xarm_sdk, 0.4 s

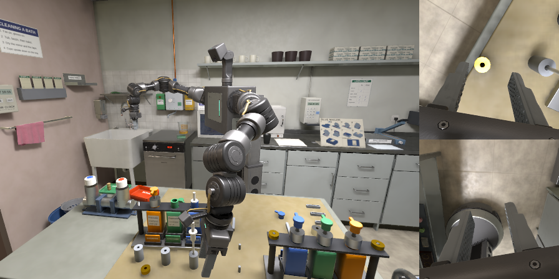R 577 -469 253, 0 1 -100, -25 -97 -1, 38. L 475 749 112, 25 -6 -97, -20 -98 1, 48. Base. Camera 623 1160 553, -36 -90 -25, -93 37 0
right.set_servo_cartesian([577.3, -468.7, 252.5, -179.6, 0.1, -14.6])
right.set_gripper_position(291)
left.set_servo_cartesian([475.4, 749.3, 111.5, 179.6, -14.6, -11.6])
left.set_gripper_position(372)
base.move(0.0, 0.0, 0.0)

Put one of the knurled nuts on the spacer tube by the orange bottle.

right.set_servo_cartesian([577.9, -468.9, 252.9, -179.7, 0.1, -14.7])
left.set_servo_cartesian([475.3, 756.1, 56.1, 180.2, -15.0, -11.7])
